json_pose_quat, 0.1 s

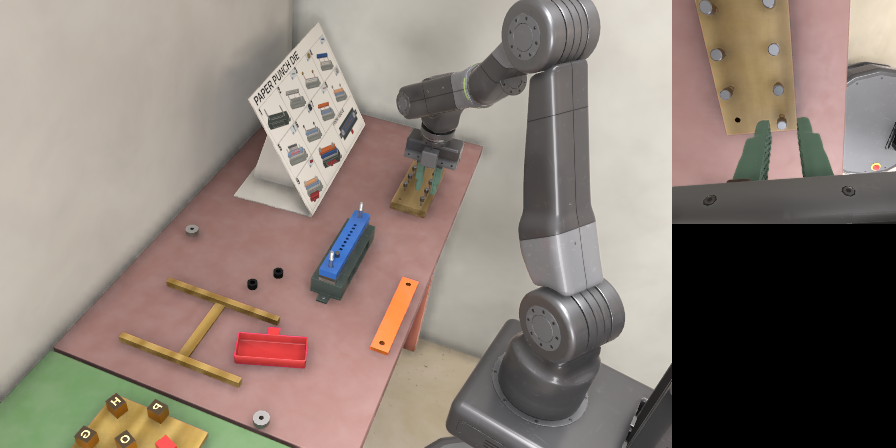R 450 -270 71, 0 0 -100, -97 -23 0, 22. Base. Camera 18 801 908, 40 -65 -65, -82 -57 7
{"arm": {"position": [0.450, -0.270, 0.071], "rotation": [0.000, -0.784, 0.621, 0.000], "gripper": 0.022}, "base": [0.000, 0.000, 0.000]}

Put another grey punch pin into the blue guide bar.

{"arm": {"position": [0.451, -0.269, 0.067]}}
